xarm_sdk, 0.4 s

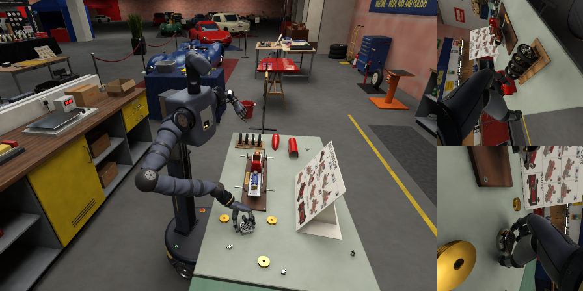R 481 -344 16, 37 -43 -82, 76 65 0, 41, tips 15 7 124, 15 84 125, 6 43 74, -10 40 66, -21 39 59. L 145 535 148, 50 30 -81, -50 87 1, 44, tips 15 -6 125, 15 -87 126, 6 -43 74, -10 -40 66, -21 -40 59. Base. Camera 728 -1092 892, -39 78 -49, 90 43 -3
right.set_servo_cartesian([481.4, -344.2, 15.7, 179.7, 34.9, 130.4])
right.set_gripper_position(367)
right.move_thumb(15.1, 7.3, 124.4)
right.move_index(15.0, 84.0, 125.1)
right.move_middle(6.0, 43.4, 73.9)
right.move_ring(-9.7, 40.2, 66.2)
right.move_little(-21.3, 38.6, 59.4)
left.set_servo_cartesian([145.4, 535.0, 147.8, 179.1, 35.5, -150.7])
left.set_gripper_position(387)
left.move_thumb(15.1, -6.4, 124.5)
left.move_index(14.9, -86.8, 125.6)
left.move_middle(6.3, -43.4, 73.7)
left.move_ring(-9.8, -40.3, 65.8)
left.move_little(-21.0, -39.5, 59.3)
base.move(0.0, 0.0, 0.0)

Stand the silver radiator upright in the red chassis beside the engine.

right.set_servo_cartesian([481.4, -344.2, 15.8, 179.7, 34.9, 130.3])
right.set_gripper_position(177)
right.move_thumb(16.0, 19.4, 123.4)
right.move_index(16.0, 69.9, 124.1)
right.move_middle(6.0, 43.4, 71.9)
right.move_ring(-9.7, 40.2, 64.2)
right.move_little(-21.3, 39.6, 57.4)
left.set_gripper_position(389)
left.move_thumb(14.8, -6.6, 124.6)
left.move_index(15.0, -87.0, 125.6)
left.move_middle(6.3, -43.4, 73.8)
left.move_ring(-9.8, -40.7, 65.4)
left.move_little(-21.6, -39.6, 58.9)
